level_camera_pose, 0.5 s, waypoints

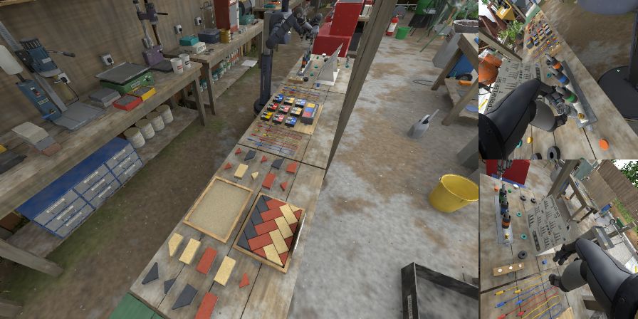R 527 535 1907, 0 100 1, 94 0 34, 27, tips 15 26 124, 23 68 126, 7 68 125, -10 40 66, -21 39 59. L 785 729 2536, 0 100 1, 39 -1 92, 19, tips 15 -27 125, 24 -63 126, 6 -60 125, -10 -43 55, -22 -42 51. Base. Camera 959, -4 72 69, 100 5 0
R632634727500600501594500534027t500500500i500500500m500500500r500500500l500500500 L696682884500600501539499592019t500500500i500500500m500500500r500500500l500500500 B500500500

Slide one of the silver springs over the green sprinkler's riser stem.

L694667868500600500537500593004t501486496i499510497m501502499l501501501
